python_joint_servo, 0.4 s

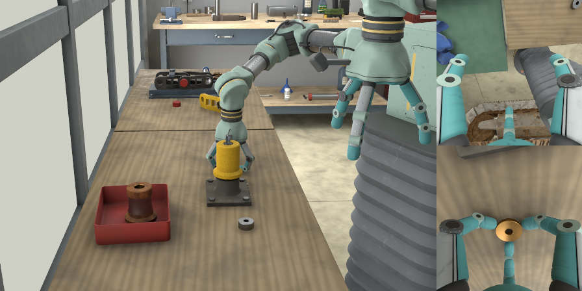R joints 98 92 -122 114 -124 81 -115, 303 -508 849, 0 0 -100, 44 -90 0, 47, tips 0 -32 133, 27 16 132, -28 16 132. L joints 115 36 -86 108 -109 126 -59, 421 152 1173, 0 0 -100, 0 -100 0, 142, tips 0 82 147, 71 -41 147, -71 -41 147. Torso joints 386. Base. Camera 1002 746 1448, -44 -83 -34, -89 46 0
right.servo_j([1.713, 1.608, -2.135, 1.985, -2.158, 1.406, -2.011])
right.gripper.move(0.047)
right.move_thumb(0.000, -0.032, 0.133)
right.move_index(0.027, 0.016, 0.132)
right.move_middle(-0.028, 0.016, 0.132)
left.servo_j([2.013, 0.631, -1.505, 1.889, -1.895, 2.191, -1.029])
left.gripper.move(0.142)
left.move_thumb(0.000, 0.082, 0.147)
left.move_index(0.071, -0.041, 0.147)
left.move_middle(-0.071, -0.041, 0.147)
torso.move(0.386)
base.move(0.000, 0.000, 0.000)

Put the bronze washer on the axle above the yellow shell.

right.servo_j([1.709, 1.605, -2.140, 1.981, -2.155, 1.396, -2.009])
right.gripper.move(0.039)
right.move_thumb(0.000, -0.027, 0.132)
right.move_index(0.023, 0.014, 0.132)
right.move_middle(-0.024, 0.014, 0.132)
left.servo_j([2.013, 0.629, -1.506, 1.886, -1.896, 2.192, -1.030])
